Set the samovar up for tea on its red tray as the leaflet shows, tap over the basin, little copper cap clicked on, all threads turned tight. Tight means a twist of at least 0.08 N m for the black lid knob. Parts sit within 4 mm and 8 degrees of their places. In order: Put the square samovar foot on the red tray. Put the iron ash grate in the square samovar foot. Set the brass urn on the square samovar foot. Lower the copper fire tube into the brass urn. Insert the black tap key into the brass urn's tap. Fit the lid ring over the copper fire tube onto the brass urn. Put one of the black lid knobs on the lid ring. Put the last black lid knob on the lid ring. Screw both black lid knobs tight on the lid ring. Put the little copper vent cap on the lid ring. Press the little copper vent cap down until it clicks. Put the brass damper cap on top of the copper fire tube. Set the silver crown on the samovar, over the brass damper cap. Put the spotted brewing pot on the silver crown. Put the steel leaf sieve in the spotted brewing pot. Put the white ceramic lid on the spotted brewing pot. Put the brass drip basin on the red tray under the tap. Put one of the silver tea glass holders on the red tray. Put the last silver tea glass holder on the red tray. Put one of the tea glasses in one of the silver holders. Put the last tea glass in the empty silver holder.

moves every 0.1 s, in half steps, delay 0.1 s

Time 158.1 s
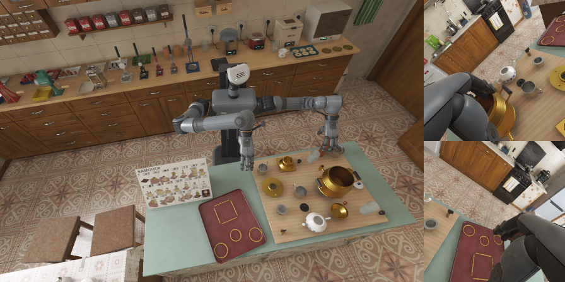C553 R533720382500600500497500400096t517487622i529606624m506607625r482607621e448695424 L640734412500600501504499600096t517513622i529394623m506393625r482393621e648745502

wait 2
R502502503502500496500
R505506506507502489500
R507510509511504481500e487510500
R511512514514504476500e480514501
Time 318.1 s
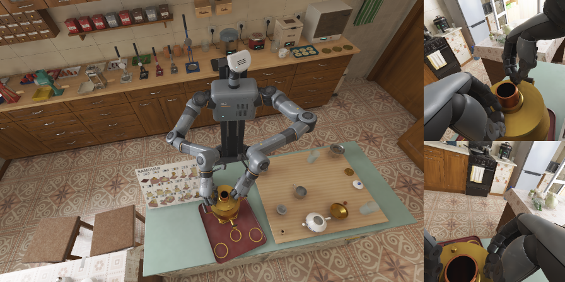C553 R488742339532594485460499408017t517530623i525563624m506565624r486543556e428736432 L513743349468594514540500592018t517469623i525435625m506436624r486457556e610700420

R498500497501450502500t500499500i500502500m500502500 L500500503502450499500t500502500i500498500m500498500
R496500495500426500500 L498500504502426499500t500502500i500498500m500497500
R496500495500408500500m500501500 L495500504500408500500m500498500e465490485
R497498493500398500500t499500499 L495500504498398501500i500499500
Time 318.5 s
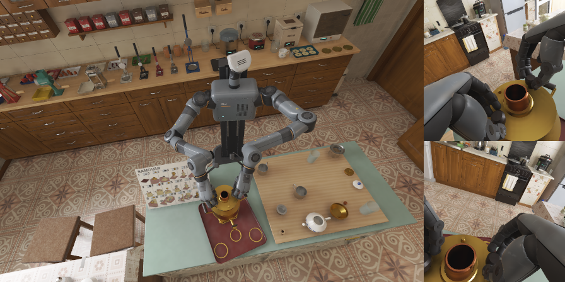C553 R488742339533594501503500400021t517528623i525565624m506567624r486543556e426734434 L513744349466594500497499600023t517472623i525432625m506433624r486457556e609699420

R499498493499394498500 L495498504500394500500
R502496493499398498500 L494498502500398500500i500501500e397492470
R503496495499406498500t500501500 L494500502502406499500i500501500
R505498496500422500500i500499499 L497500502502420499500t501499500
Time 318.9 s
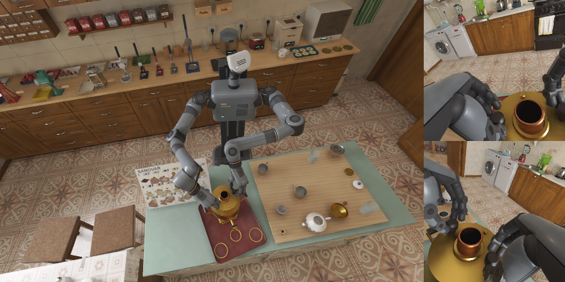C553 R487742338524594524571500430022t516528622i525566624m506567624r486543556e433726426 L512743348475594476429499571024t517473623i525432625m506433624r486457556e593698414

R506500498500438500500 L497500502502438499500
R504498502500462500500 L498500504500462497500
L500500503
R497500500498498501500i500499501 L498500501500498500500
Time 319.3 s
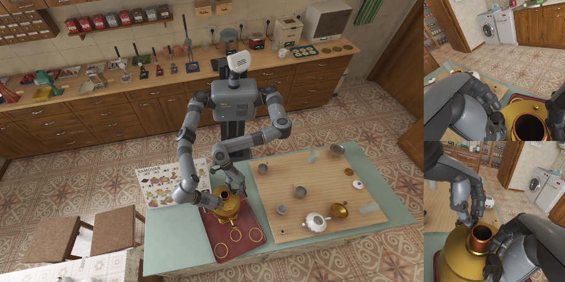C553 R488742338514594532592499462022t517528623i525565623m506567624r486543556e450713417 L512743349487594469408500538023t517473623i525432625m506433624r486457556e577699412

Le501490502
Rt500499500i500500501r500500501 L500500500500500500500
Rt500499500 Lt499501500r500502504
Lr500501505
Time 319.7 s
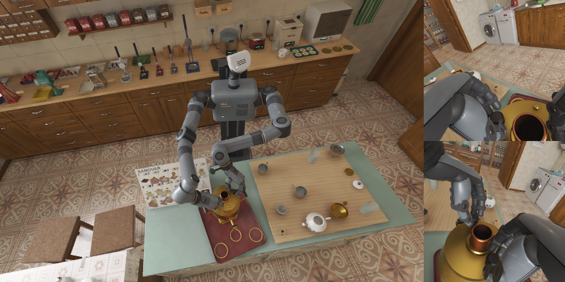C553 R488742338513594531593499462021t517528623i525565624m506567624r486543557e451713417 L512743349487594469408500538023t518472623i525432625m506433624r486457556e577698412

Lr500501505
Rt500499500i500501500r500499503 Lt500501500r500500503
Lm500499500r500501504
Rr500499503 Lt500501500r500501504
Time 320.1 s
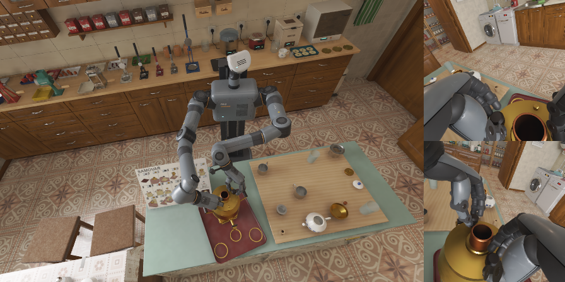C553 R487742338513594531592499462022t517527623i525565624m506567624r487542559e451713417 L512743349487594469408500538024t517473623i525432625m506433624r487459562e577698412

Ri500502500r500499504
Rt500499500r500499505 Lr500500502
Rr500499505
Rt500502501i500497501m500497501r500500504 Lt500497500i500504500m500503500r500500501
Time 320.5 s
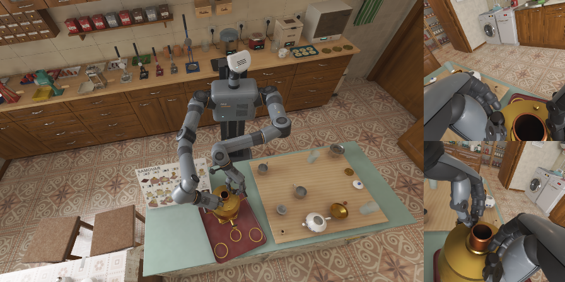C553 R487742338513594531592499462024t516527623i525567624m506567624r487541564e451713417 L512743349487594469408500538025t517474623i525432625m506432624r487460566e577698412

R498502501t500503501m500496501 L502500499t500496500i500505500m500504500
R498504501500502500500t500504501i500496500m500496500r500500501 L502502499500502500500t500496500m500504500
Rt501503499i500498499m500498499 L500504500t501492498i500504499m500503499
R498504501500508500500t501509497i500496498m500496497r500500498 L500504500500508500500t502480494i499509497m500507497r500500497
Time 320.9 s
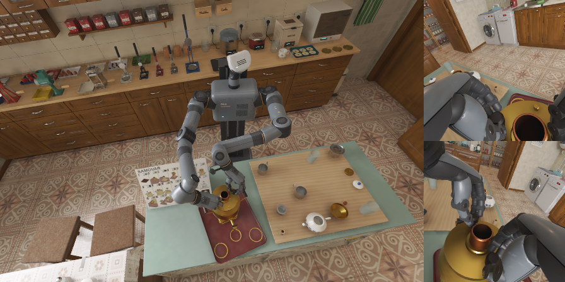C553 R487742338514594531592499461020t516528624i525564625m506565625r487540567e450713417 L513743348487594469408500539020t517472624i525436625m506436624r487460567e577698412

R497504500500530500500t501511496i500495498m500494497r500500497 L502504499500528500500t503474490i499512495m500510495
R496502501500552500500 L503502498500552500500t502478492i499511496m500508496r500500497
R494502502500572500500t501516495i499492498m500491497r500500497 L503502498500574500500t502479493i499512496m500508497r500500497
R495502504500588500500t502520493i499490497m500489496r500500497 L506502498500588500500r500500497e600496520
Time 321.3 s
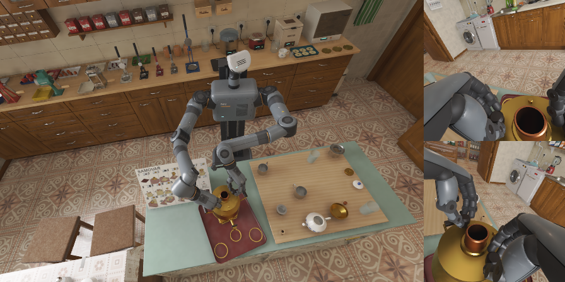C553 R487743338521594526578500438017t517530623i525564624m506565624r487540564e440721421 L512744348479594474422500563016t517469623i525435624m506437623r487460563e584698413

R497500505502600499500i499489497 L506502498500598500500t502481494r500500497
R497500505502604499500t502521493m500488496r500500497 L505502496500604500500t502482495i499512497m500507498r500500497
R499502506499602498500t502520493m500489496 L505502496500604500500t502483495i499511497m500506498e575506530
R501502504499596498500t501518494i499491497m500490496r500501497 L505502496500600500500t501485495r500499497
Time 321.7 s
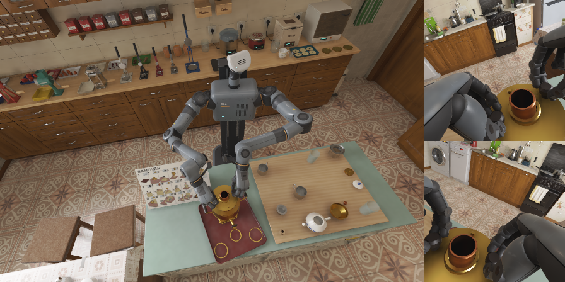C553 R487743339533594505516500401016t517531623i525563624m506564624r487541560e425731433 L513744349467594495484499599016t517469623i525435625m506437624r487460560e604698418

R501500502500584500500t501517495i499492498m500491497 L502502496500586503500t501487496i499509497m500505498
R500500500500568500500t501515495i499493498m500492497r500501498 L501502494500568503500t501489497i499509498
R500500500500540500500t501515496m500493497r500501498 L500502497498540501500t501490497m500504498r500499499
Rt501513496i500495498
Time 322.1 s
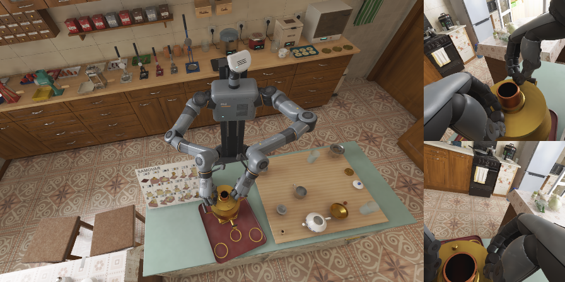C553 R488743339531594485460499408017t517530623i525562624m506564624r487542558e426734433 L513744348468594514540500592017t517469623i525435625m506437624r487459557e610699420

Rt501511497i500496499m500495498r500501499 Lr500498499
Rt501509498i500497499m500496499 Lm500504499
Rt501508498 Lt500492498i499508498m500503499
R499500498500496500500t500503499i500499499m500498499 L500500500502498499500t500497499i500503499m500501499r500501500
R499498498500490500500t499500500i500501500m500500499 L501498502502490499500t500501500i500499500m500499500
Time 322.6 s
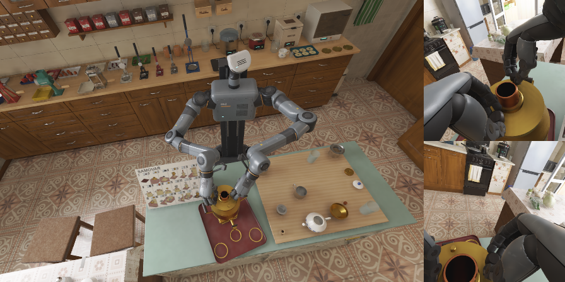C553 R488743339530594485458499409018t517529623i525563624m506564624r486543556e427734432 L513744348468594514542500591017t517469623i525434625m506437624r486457556e610699420

R499498498500470500500t500499500m500501500 L500498503500470500500t500501500i500499500m500499500
R498498497500448500500t500499500i500502500m500502500 L500498503500446500500t500502500i500498500m500498500
R498498497502424499500t500499500i500502500m500502500 L498498504500424500500i500498500m500498500e485488494
R496498495502406499500m500502500 L495500507500408500500t500502500
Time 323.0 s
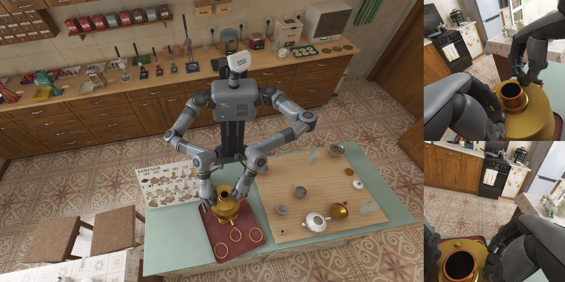C553 R488743339533594492479499402021t517527623i525564624m506565624r486543556e425733434 L513744348466594508521499598021t517471623i525433625m506435624r486458556e610698420

R498498494499396498500 L494500505500398500500e436488474
R501498494499394498500 L494500502500394500500r500500501e411492469
R503498495499400498500 L496498501500398500500r500501505
R506496495499408498500r500499501 L497498502502406499500t500501500e399498479
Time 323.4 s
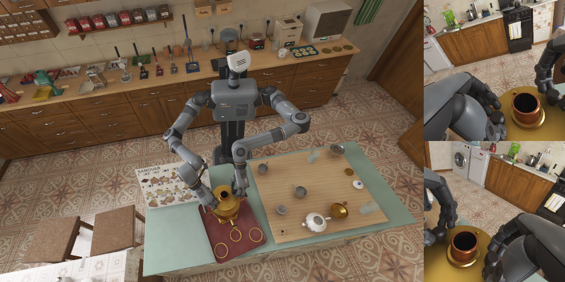C553 R487743339530594514541500409023t517527623i525566624m506567624r486543556e428727430 L513744349468594487459499591024t517473623i525431625m506433624r486458556e598696416

R506498498500422500500 L497500502502422499500r500501505
R504498499498440501500 L495500504500440497500
R503500500498464501500i500501500 L498500504502464499500m500499500
Rr500500501
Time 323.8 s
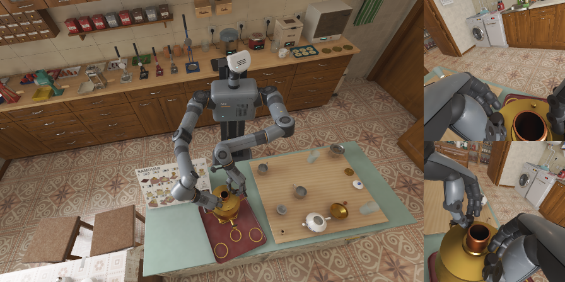C553 R487742338516594530590500456023t517527623i525566624m506567624r487542557e446715418 L512743348485594470410500544025t516474623i526431625m506433624r487459562e579697412

R497500500500498500500 L500500503500498500500m500499501r500500502
Rr500500501 L498500501
Rr500499503
Rt500499500i500501500r500499505 Li500501500r500500502
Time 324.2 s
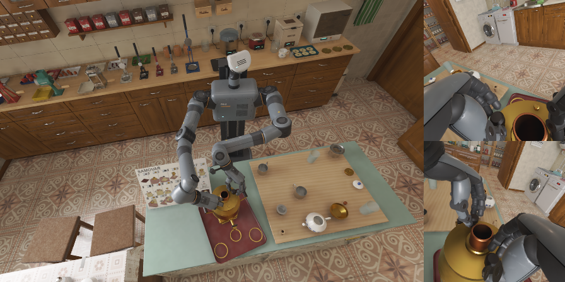C553 R487742338514594531592499462024t517526623i525567624m506567624r487542558e450713417 L512743349487594469408500539026t516474623i526431625m506432625r487459564e577697412

Rm500501500r500499506
Rt500504500i500497500m500496500r500499506 Lt500497501i499506500m500505500r500501502
R501502502 Lt500496501
Ri500496500 L500502500r500500501
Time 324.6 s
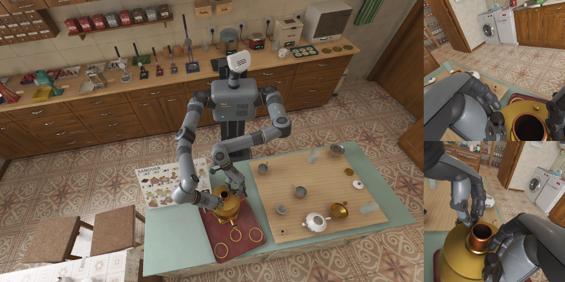C553 R487742338514594531592499461024t517526623i525567624m506567624r487540564e450713417 L512743348487594469408500539024t516474623i525433625m506433625r487459566e577697412

R500502500t501505499i500499500m500499500 Lt501496499i500504499m500501499
R500504500500510500500t502515495i500495498m500495497r500501498 L500504500500508500500t501492497i500505498m500503498r500500497
R497504500500532500500t503523492i499491497m500490496r500500497 L502504499500530500500t501494498m500502499
R496502501500554500500t502521493i499492497m500491496 L502502499500554500500i500504499r500500497e566492506
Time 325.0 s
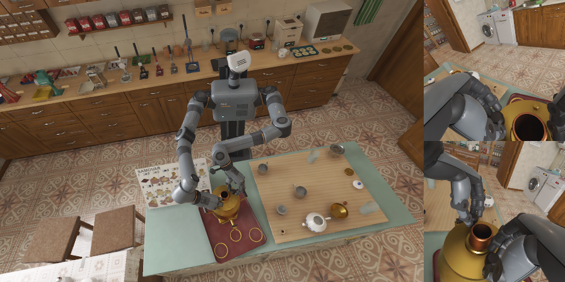C553 R487743338514594531591499459018t517529623i525564624m506565624r487540566e448714417 L512744348486594469409500541019t517472624i525436625m506436624r487460566e578698412

R497502502500574500500t502521492i499491497m500490496r500500497 L504502499500576500500t501492498i500506498m500503499r500500497
R497502505500590500500t502520493r500500497 L506502498500590500500t501486496i499508498m500505498r500500497e597496519
R498502507500600500500 L505502496500598500500
R499502506500602500500r500500497e459548545 L505500496500604500500t501485496i499509498m500505499r500500497e589504529
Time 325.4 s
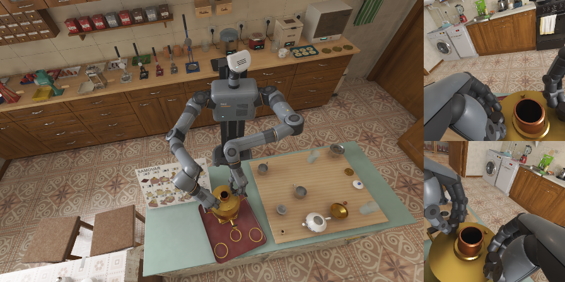C553 R487743338525594522565500424016t517531623i525564624m506565624r487540563e429726428 L512744348474594478435500576018t517471623i525436625m506437624r487460562e595696415

R501502504500602497500 L505500496500604500500i499510497m500505498
R501502504500598497500t501518494i499492498r500501497 L503502495500596503500t501487496r500499497
R500502503500582500500m500491497 L503502495500582503500t501489497i499509497m500505498
R501502502500564500500r500501498 L502500496501564502500t500490497i499508498m500504499
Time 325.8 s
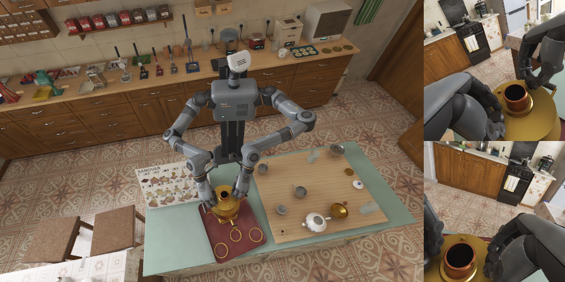C553 R488743339534594495487500401017t517531623i525564624m506565624r487541559e424734434 L513744349466594505514500599017t517470623i525436625m506437624r487460559e610698420

R500500500500538500500t501518494r500501499 L500500497500536500500i499509498r500499499e496498498
Rt502517495i500493498m500492497r500501499
R497502500t502516495r500501499 Lr500499499
Ri500494498 Lt501491498i499508498r500499499
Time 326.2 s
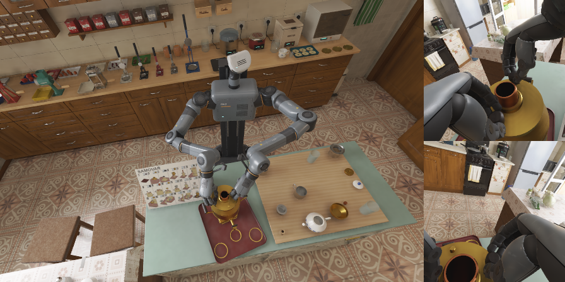C553 R488743339531594484458499409017t516531623i525564624m506565624r487542557e428735433 L513744349469594514543500590017t516470623i525435625m506437624r487458557e610698420

Rt501512497i500495499m500494498 L502500499t501494499i500506499m500503499
R497500500500496500500t500504499i500498499m500498499 L502498499503496500500t500498500i500502500m500501500
R497498500500488500500t500499500i500501500m500501500r500500501 L503498500502488499500t500501500i500499500m500499500r500501501
R498498497501466502500t500499500i500501500m500502500 L501498502500466500500m500499500
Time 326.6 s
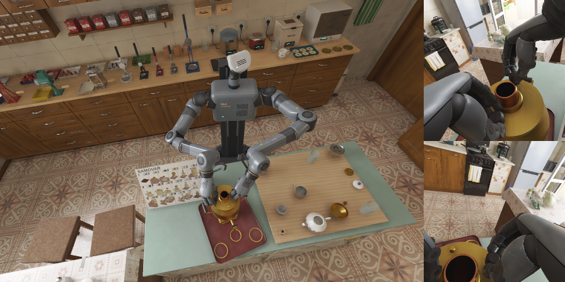C553 R488743339531594484458499409018t517530623i525564624m506565624r486542556e427735433 L513744348468594515542500591018t516471623i525435626m506437624r486457556e610698420

R498498497501444502500t500499500i500502500m500502500 L500498503500444500500t500502500i500498500m500498500
R498498497502420499500t499499500m500502500 L498498504502422499500t500502500i500498500m500497500
R496498495502404499500m500501500 L497500505502404499500t500502500i500498500
R497498493499396498500 L494500505500396500500e436490474
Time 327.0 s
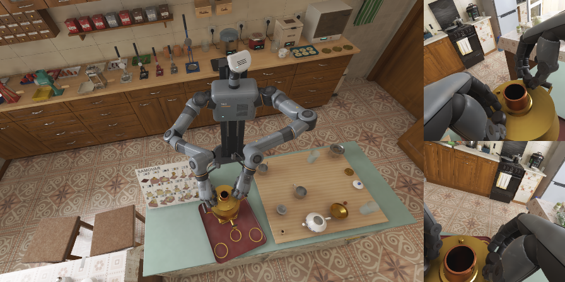C553 R488743339533594499496500400022t517528623i525566624m506567624r486543557e424733434 L513744349466594502504499600023t516473623i525433626m506434625r487458557e609696420

R499498493499394498500m500499500 L494500502500394500500i500498500m500499500r500500502e409486470
R503496495499400498500 L496500501500400500500i500499499m500499500r500501505
R506496495499408498500 L495500504500408500500t501500500i500500499r500501505
R506496498499424498500 L495500504502424499500r500501504e408502487
